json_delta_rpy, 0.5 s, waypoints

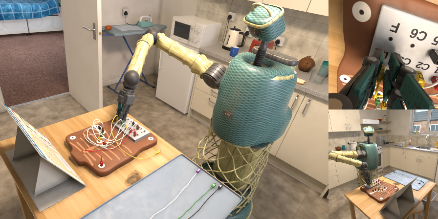R 618 -415 93, 28 4 -96, -11 99 1, 11. Base. Camera 1241 535 846, -61 -60 -51, -75 65 12

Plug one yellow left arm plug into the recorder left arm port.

{"arm": {"position": {"x": -0.1, "y": -0.6, "z": -25.2}, "rotation": {"roll": 0.0, "pitch": -0.1, "yaw": 0.0}, "grip": 0.06}}
